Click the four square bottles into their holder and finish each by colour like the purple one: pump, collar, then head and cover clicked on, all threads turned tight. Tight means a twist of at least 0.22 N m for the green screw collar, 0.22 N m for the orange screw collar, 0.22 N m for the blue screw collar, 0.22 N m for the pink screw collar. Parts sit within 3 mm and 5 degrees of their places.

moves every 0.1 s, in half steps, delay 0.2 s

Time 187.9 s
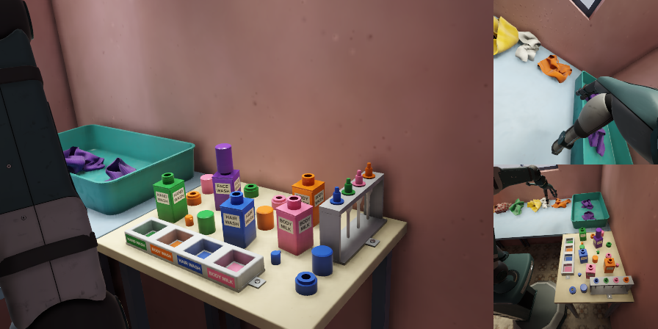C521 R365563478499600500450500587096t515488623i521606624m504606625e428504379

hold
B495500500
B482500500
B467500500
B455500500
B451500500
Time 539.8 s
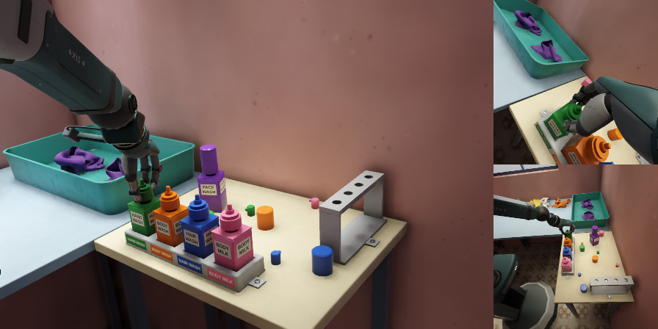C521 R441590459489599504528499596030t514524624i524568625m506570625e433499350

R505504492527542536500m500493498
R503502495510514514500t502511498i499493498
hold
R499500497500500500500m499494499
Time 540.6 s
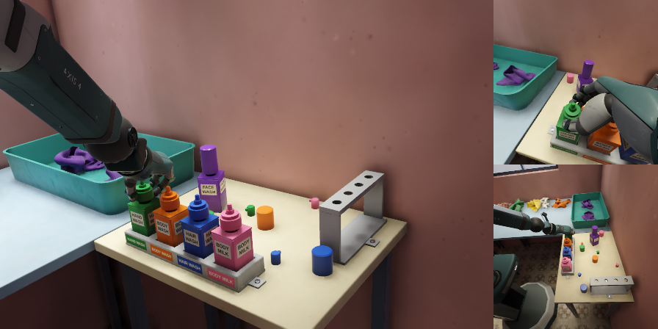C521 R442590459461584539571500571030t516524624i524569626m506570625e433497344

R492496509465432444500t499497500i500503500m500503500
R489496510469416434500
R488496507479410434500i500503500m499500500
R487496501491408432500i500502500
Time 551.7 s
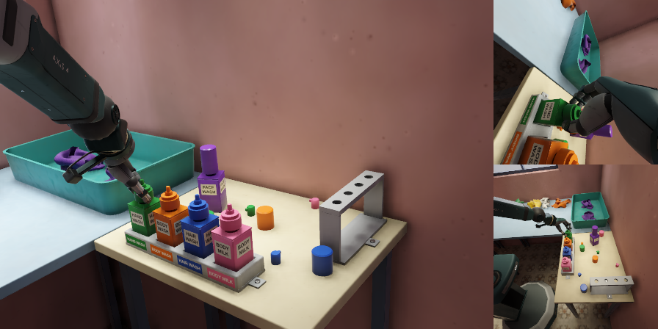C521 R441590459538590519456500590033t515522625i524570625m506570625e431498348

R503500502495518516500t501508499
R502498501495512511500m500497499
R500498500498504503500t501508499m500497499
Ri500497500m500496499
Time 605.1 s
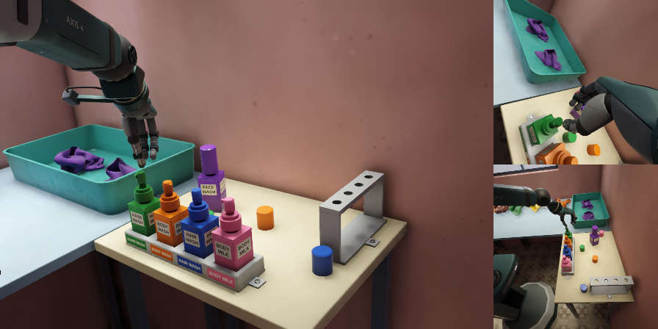C521 R443574464500600500512500599028t515525624i523569625m507569625e433499350

R498524499
R501526498
R501536498
R502538501
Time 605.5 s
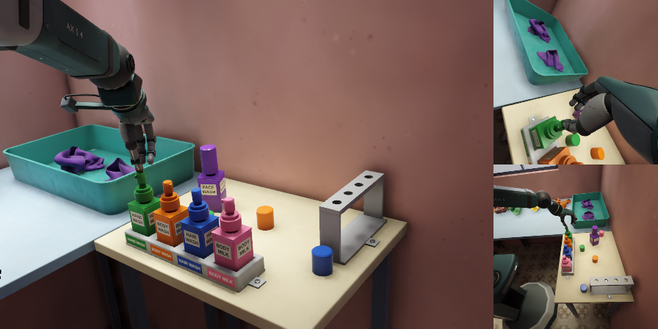C521 R442576465500600500512500599028t515525624i523569625m507569625e433499351

R503532499t500500501
R503524502
R502510504
R501498503
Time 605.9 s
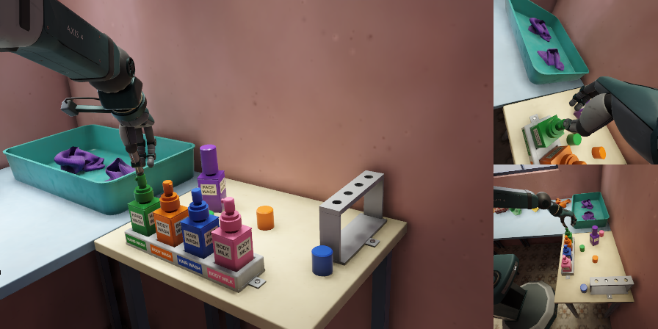C521 R442578464500600500512500599027t515526623i523569625m507569625e433499352

R502484501t501499501
R501478498
hold
hold
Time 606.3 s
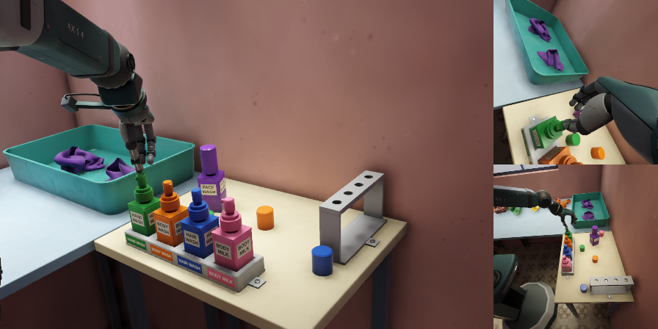C521 R442575465500600500512500599029t515525625i523569625m507569625e433499352

R502500501t500501499
hold
R500494500
R500486500
R500482500
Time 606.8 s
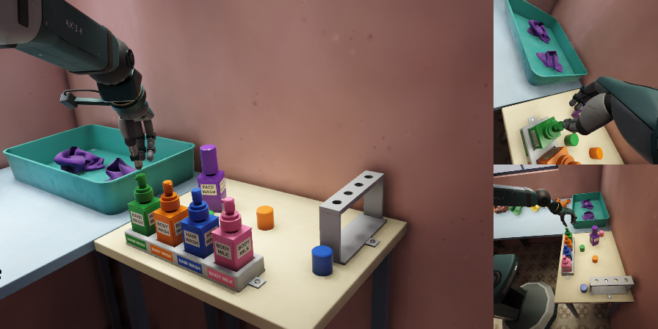C521 R442574465500600500512500599028t516526624i523569625m507569625e433499351

R500486500
hold
R500498500
hold
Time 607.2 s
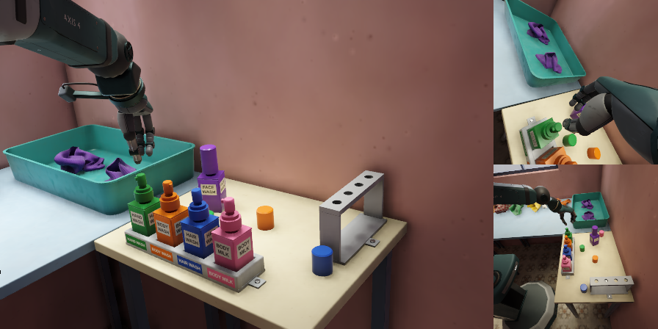C521 R442571465500600500512500599028t516526624i523569625m507569625e433499350

hold
hold
R531504501498504499500t500487500i500512500m500512500
R562510504496512500500m500513500
R582522505494516501500i500510500
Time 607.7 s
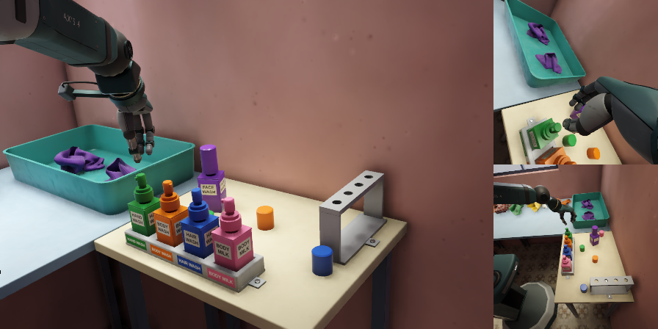C521 R442571465500600500512500599029t516525624i523569625m507569625e433499350

R588536507494516501500
R581554504494514501500
R566566505494512501500
R547574502497508501500
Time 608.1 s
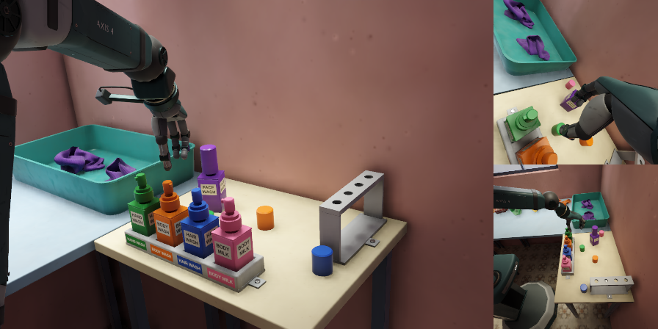C521 R460577466499600496523504597053t515513624i524581625m507581625e437501355

R532578502498504499500
R520576499500502500500
R513570499500502500500
R506550499
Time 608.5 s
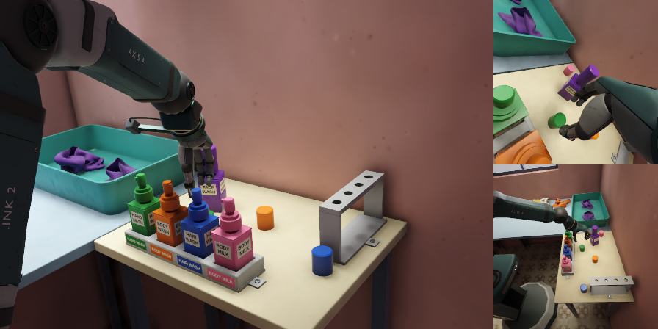C521 R468594467498600493528507596053t516513624i524581625m507581625e441505363

R503530499
R500514500
hold
hold
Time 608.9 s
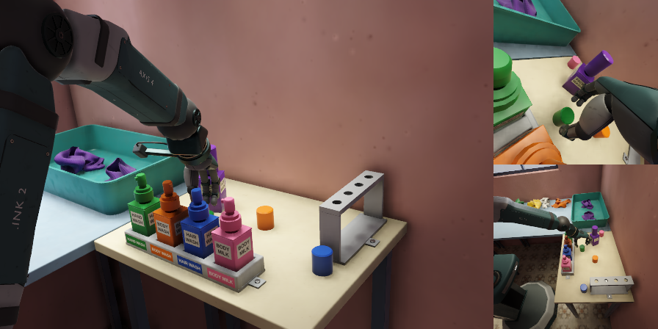C521 R469604467498600493529507595053t516513624i524581625m507581625e443507367

hold
R501514498t500506500i500495500m500495500
R501528498
R500530500i500495500m500495500
R500524500t500504500i500495500m500495500
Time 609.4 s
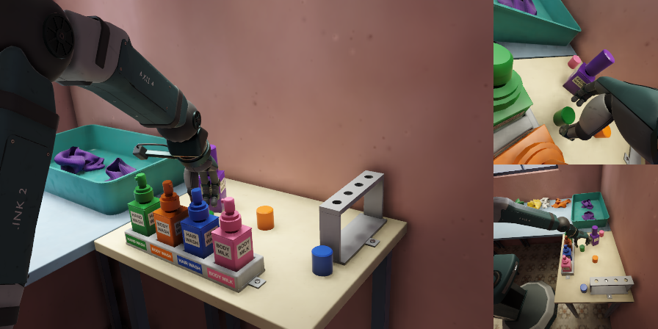C521 R469605466498600493529507595051t516514624i524580626m507580625e443508367

R500514500i500495500m500495500
Rt499503500i500495500m500495500
Rt499503500i500495500m500495500
Rt500504500i500495500m500495500
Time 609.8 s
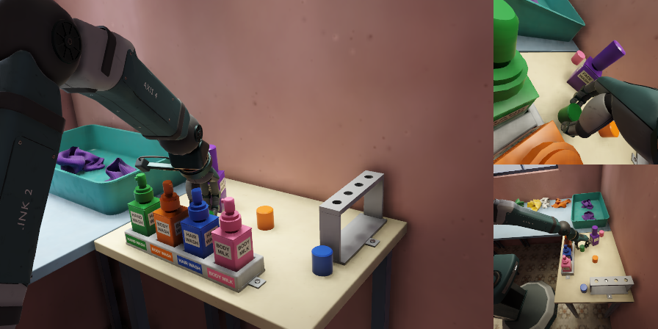C521 R469610467498600493529507595038t516520624i524573626m507573625e444509370

Ri500495500m500494500
Rt500501500i500499500m500499500
Rt500507499i500497499m499497499
R500494500t501513497i499496498m499496497
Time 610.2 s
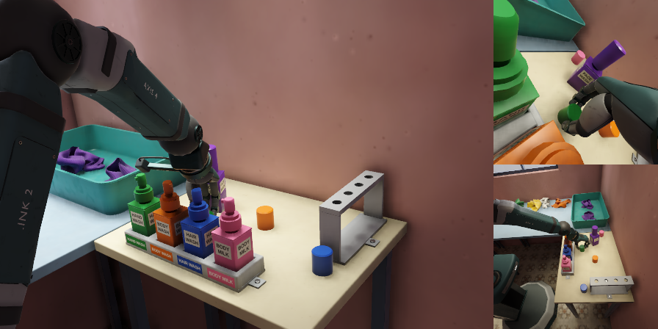C521 R469610466498600493529507595032t515521624i524568626m507569626e444509370

R500468500t501514497i499494498m500494497
R498438499t501514497i499493499m500493498
R497418498
R492410497
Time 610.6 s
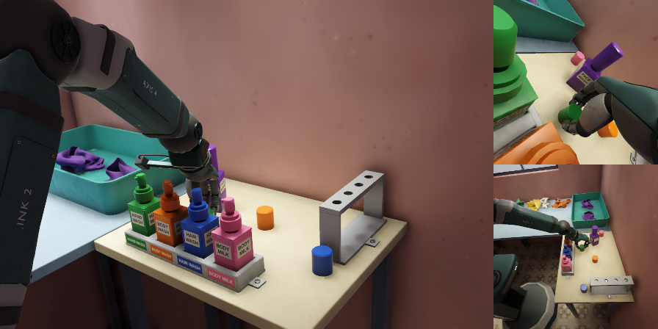C521 R469607467498600493529507595030t515523624i524568625m506568625e443508368

R488406497500498500500
R482404495500496500500
R469406492500494500500
R453412488500492500500
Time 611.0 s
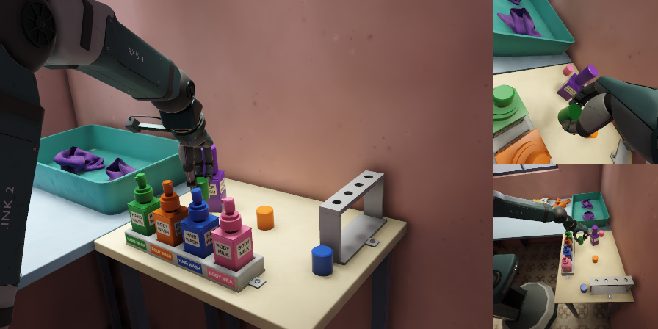C521 R468588466498600494528507596030t515523624i524567626m506568626e441504361

R431432482503488499500
R414454478503484499500
R413482477502484501500
R422504481502486501500
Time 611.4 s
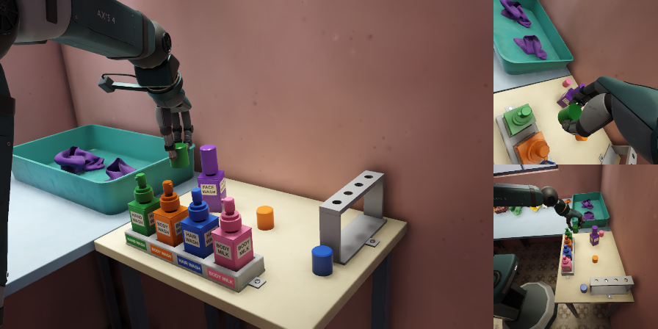C521 R458570463499600495522505597030t515523624i524567626m506568626e436500352

R448516488500490500500
R474518495
R490514501
R496506500500500500500
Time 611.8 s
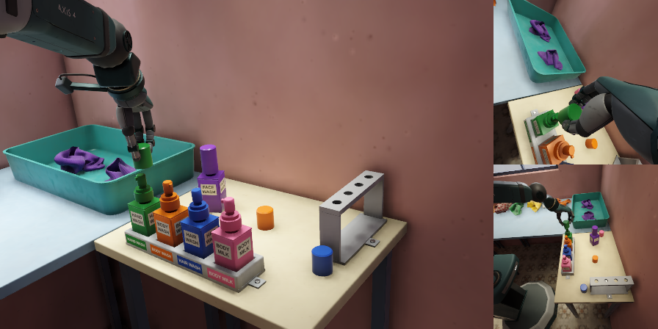C521 R443569459500600496512504599030t515523624i524567626m506568626e432498346

hold
R500500500
hold
hold
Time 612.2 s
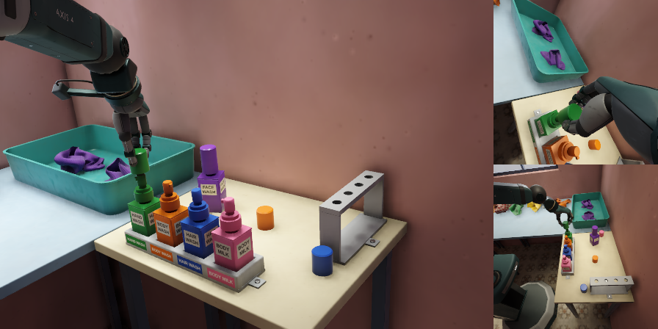C521 R441571459500600496511504599030t515523624i524567626m506568626e432498346

hold
R501504503501502503500
R500508504501504503500
R500514504501504503500
R500520500
R500522500
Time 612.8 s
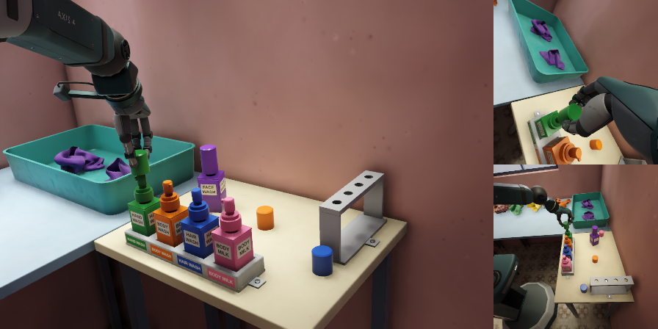C521 R441572460498600496513504599030t515523624i524567626m506568626e432498347

R500522500
R500522500
R500522500
R501522498
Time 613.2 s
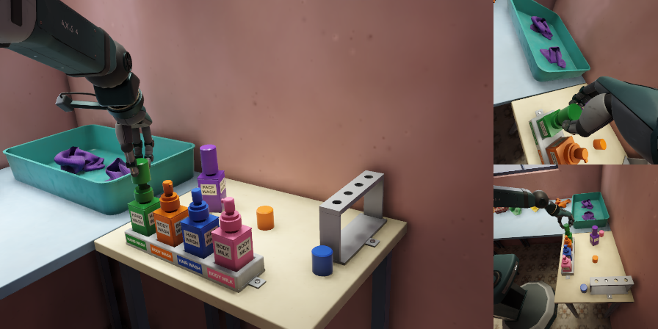C521 R441576460498600496514504599030t515523624i524567626m506568626e432498348

R500520500
R500512500
Rt500512498i499493498
hold
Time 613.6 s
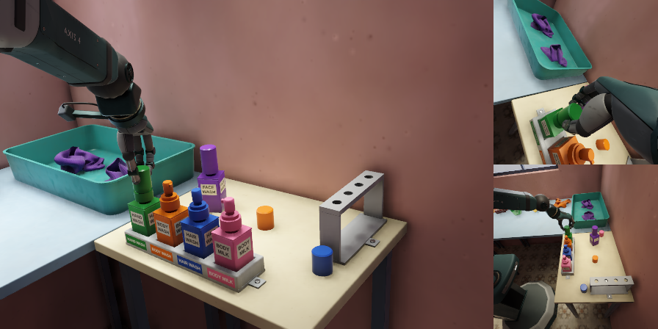C521 R441580460498600497514504599029t515523624i524567626m506568626e433499349

hold
Rt500506499i500496499m500496499
Rt500501500i500500501m500500501
Rt500498500i500502500m500502500
Rt500497500i500505500m500505500
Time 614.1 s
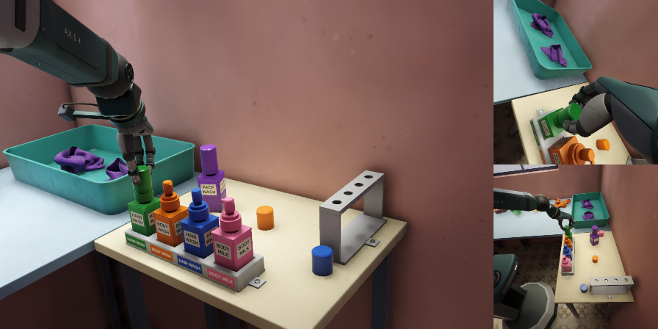C521 R441580460498600497514504599029t515523624i524567626m506568626e433499350

Rt500494500i500510499m500508499
Rt500494500i500508500
Rt500498500i500504500
Rm500501500
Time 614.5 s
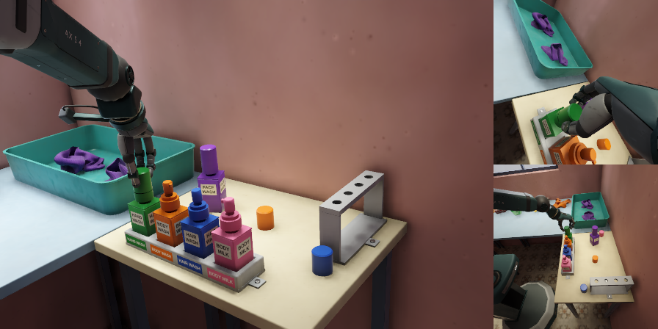C521 R441581460498600496514504599039t515519624i524573626m506573626e433499350

R500484500
R501458503
R501446510501498498500
R503452521504498498500
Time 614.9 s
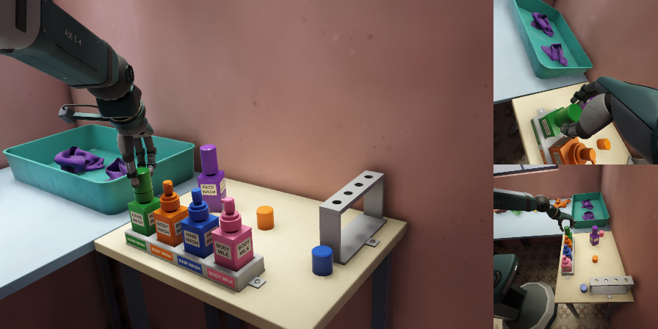C521 R441580460498600496514504599045t515517624i524577626m506577625e433499349

R505474529504498498500
R505502529504498498500
R503518521504498498500
R501518510
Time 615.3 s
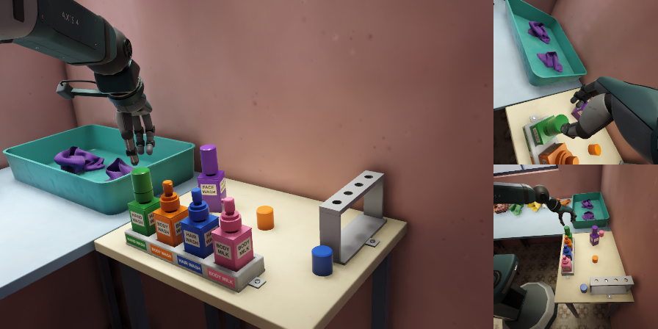C521 R442571464499600498512502599045t515517624i524577626m506577625e433499350

R500518500
R501522498
R501524498
R501530498t500501500
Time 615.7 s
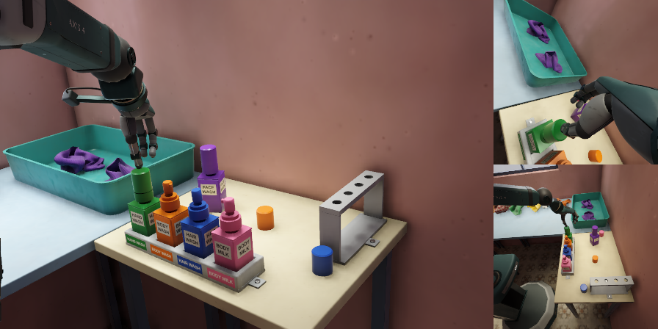C521 R442574467500600500511500599045t515517624i524577626m506577625e433500353

R500534500
hold
R502526501t501500501
R502514501
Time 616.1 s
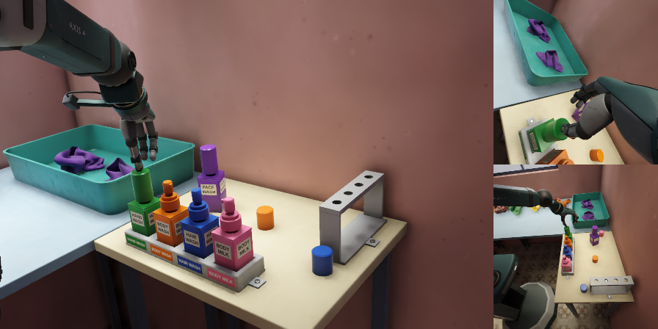C521 R442576467500600500512500599045t514517623i524577626m506577625e433500354

R502502501t502500502
R502490501
R500474493
R499460476
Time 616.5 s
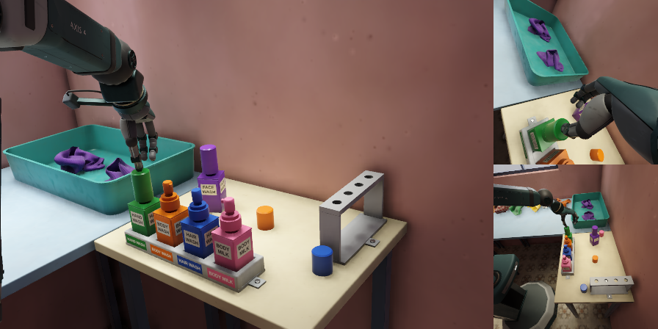C521 R442575467500600498511502599045t514517624i524577626m506577625e433500353

R497476465t500500499
R496508466t499500499
R498536477
R499550490
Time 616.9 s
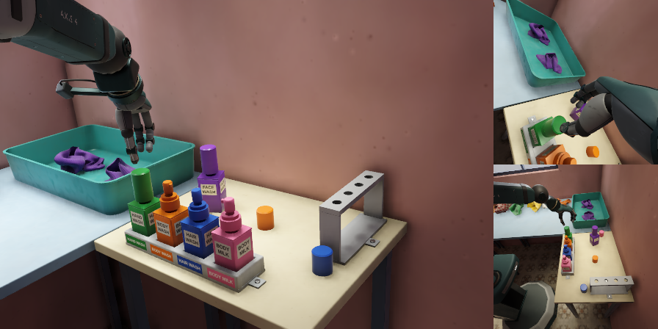C521 R442570464500600500511500599045t516517625i524577626m506577625e432498348

R500548496
R498532499
R500516500
R500508500
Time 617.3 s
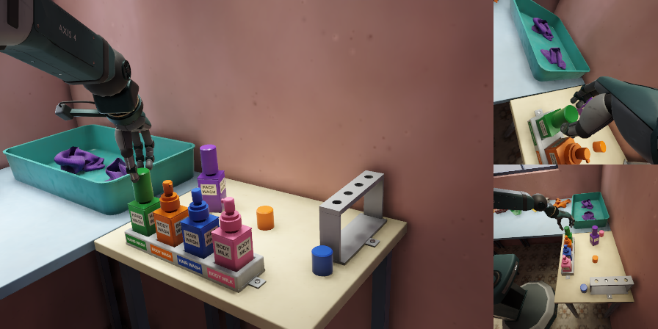C521 R441579459500600500511500599045t515517624i524577626m506577625e432498347

hold
hold
hold
Rt500505500i500494500m500495500
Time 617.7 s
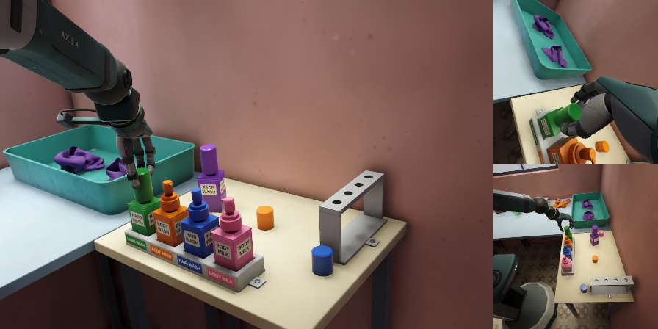C521 R441581459500600500511500599045t515517624i524577626m506577625e432498348

hold
Rt500505500i500494500m500495500
Rt500504500i500494500m500495500
Rt500504500i500494500m500495500
Rt500499500i500499500m500495500
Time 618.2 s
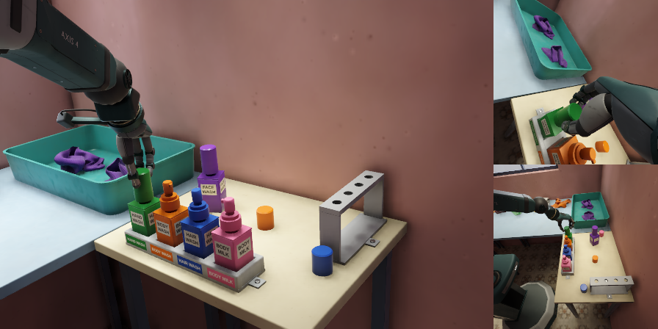C521 R441581459500600500511500599036t515521624i524572626m506573625e432498348

Rt500501499i499498499m500500499
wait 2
Rt500502500
hold
Rm500499500
hold
R501498498
R501496498
R500494500i500498500
hold
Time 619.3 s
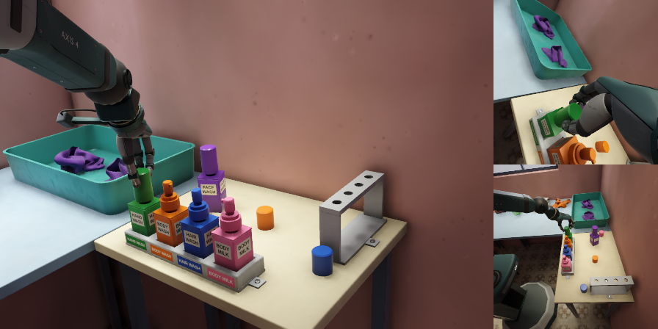C521 R441581459500600500511500599032t515522624i524569625m506570625e432498348

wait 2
Rt500501500i500499500
Rt500501500i500501500m500501500
Rt500498500i500502500m500502500
Rt500496500i500504500m500505500
Rt500489500i500512500m500510500
Rt500492500i500510500
